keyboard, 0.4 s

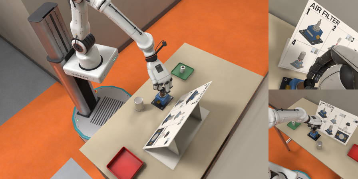R 77 968 730, -2 100 0, 52 1 -85, 19, tips 22 46 176, 33 85 177, 9 87 179, -14 60 80, -31 59 73. Base. Camera 1103, -7 80 60, 100 9 0

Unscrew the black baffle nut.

> r2 x3 thumb 0 -10 2 index 1 3 1 middle 0 6 2
